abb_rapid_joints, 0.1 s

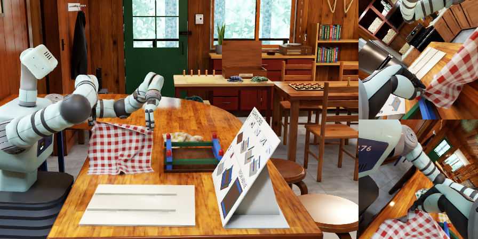R joints 112 55 -64 129 128 -62 31, 299 33 1170, -1 4 -100, 0 100 4, 0, tips 11 45 103, 18 36 103, 4 45 108. L joints 81 41 -33 87 131 -98 3, 528 32 1157, 1 -18 -98, -4 98 -18, 0, tips 9 -35 104, 18 -40 105, 1 -42 106. Torso joints 258. Base. Camera 695 -1695 1626, -3 97 -24, 100 3 0
T_ROB_R: MoveAbsJ [112.5,54.9,-63.7,129.0,127.9,-61.9,30.7], vmax, fine, tool0;
T_ROB_R: g_MoveTo 0.0;
T_ROB_R: Set_thumb [10.8,45.2,102.6];
T_ROB_R: Set_index [17.7,35.6,103.0];
T_ROB_R: Set_middle [3.9,45.5,107.7];
T_ROB_L: MoveAbsJ [80.7,40.8,-33.1,87.3,131.4,-97.8,3.1], vmax, fine, tool0;
T_ROB_L: g_MoveTo 0.0;
T_ROB_L: Set_thumb [8.9,-35.0,103.7];
T_ROB_L: Set_index [17.5,-40.1,104.6];
T_ROB_L: Set_middle [1.2,-42.1,105.5];
Set_torso [258.5];
Set_base [0.0,0.0,0.0];

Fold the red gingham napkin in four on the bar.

T_ROB_R: MoveAbsJ [113.4,50.2,-66.5,127.4,123.6,-60.8,33.2], vmax, fine, tool0;
T_ROB_R: Set_thumb [16.3,69.2,88.8];
T_ROB_R: Set_index [14.6,21.4,94.8];
T_ROB_R: Set_middle [4.1,30.2,99.3];
T_ROB_L: MoveAbsJ [78.9,42.9,-33.4,88.4,132.6,-99.5,2.3], vmax, fine, tool0;
T_ROB_L: Set_thumb [16.3,-61.3,89.8];
T_ROB_L: Set_index [15.9,-24.0,96.3];
T_ROB_L: Set_middle [3.8,-33.1,100.2];
Set_base [0.2,-0.2,0.0];
